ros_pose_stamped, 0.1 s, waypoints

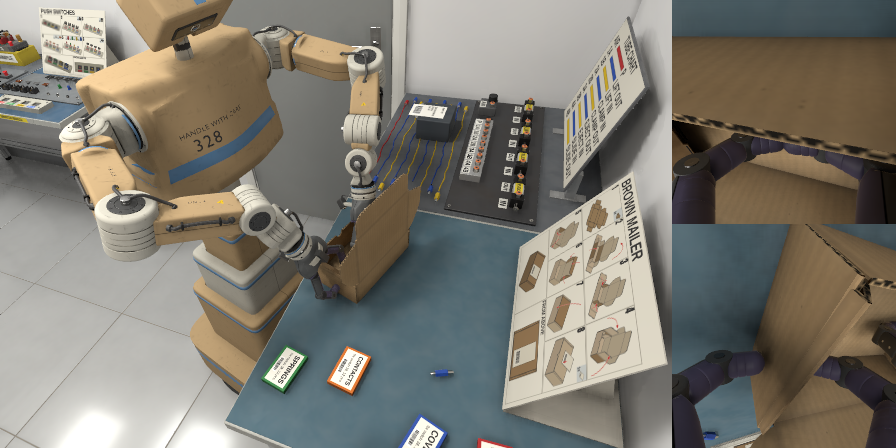R 498 -96 883, 36 36 -86, -23 93 29, 29, tips 0 -22 130, 0 23 132. L 491 27 856, 27 -34 -90, 10 94 -32, 0, tips 0 7 127, 0 -6 130. Base. Camera 895 -563 1643, -47 55 -69, 81 59 -8
right_pose: {position: {x: 0.4980, y: -0.0959, z: 0.8832}, orientation: {x: -0.083, y: 0.961, z: 0.171, w: 0.202}}
right_gripper: {position: 0.0288}
right_thumb: {thumb_x: 0.0000, thumb_y: -0.0222, thumb_z: 0.1302}
right_index: {index_x: 0.0000, index_y: 0.0232, index_z: 0.1317}
left_pose: {position: {x: 0.4905, y: 0.0271, z: 0.8558}, orientation: {x: 0.026, y: 0.975, z: -0.170, w: 0.144}}
left_gripper: {position: 0.0000}
left_thumb: {thumb_x: 0.0000, thumb_y: 0.0073, thumb_z: 0.1275}
left_index: {index_x: 0.0000, index_y: -0.0058, index_z: 0.1302}
base: {forward: 0.0000, left: 0.0000, turn_left: 0.000}

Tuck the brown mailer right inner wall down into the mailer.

right_pose: {position: {x: 0.5076, y: -0.0969, z: 0.8704}, orientation: {x: -0.143, y: 0.960, z: 0.077, w: 0.228}}
right_gripper: {position: 0.0245}
right_thumb: {thumb_x: 0.0000, thumb_y: -0.0228, thumb_z: 0.1309}
right_index: {index_x: 0.0000, index_y: 0.0195, index_z: 0.1305}
left_pose: {position: {x: 0.4895, y: 0.0265, z: 0.8500}, orientation: {x: 0.022, y: 0.974, z: -0.180, w: 0.139}}
left_thumb: {thumb_x: 0.0000, thumb_y: 0.0085, thumb_z: 0.1289}
left_index: {index_x: 0.0000, index_y: -0.0034, index_z: 0.1285}
base: {forward: 0.0000, left: -0.0001, turn_left: 0.000}
